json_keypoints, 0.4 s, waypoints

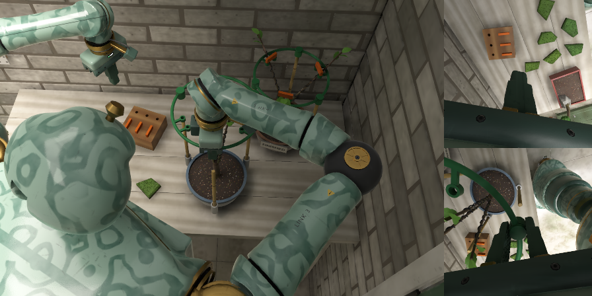R 357 -23 405, 0 0 -100, -89 -46 0, 22. L 421 325 380, 0 0 -100, -99 15 0, 0. Base. Camera -48 -284 1218, 44 26 -86, 51 -86 0
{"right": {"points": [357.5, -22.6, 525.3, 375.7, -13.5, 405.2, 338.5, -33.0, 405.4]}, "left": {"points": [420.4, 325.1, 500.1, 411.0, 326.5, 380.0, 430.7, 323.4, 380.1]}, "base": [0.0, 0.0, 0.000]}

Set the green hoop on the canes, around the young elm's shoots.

{"right": {"points": [357.1, -22.6, 471.3, 366.0, -18.6, 351.3, 348.2, -27.8, 351.4]}, "left": {"points": [420.7, 325.7, 500.2, 411.3, 327.1, 380.2, 431.0, 324.0, 380.3]}, "base": [0.4, 0.0, -0.001]}
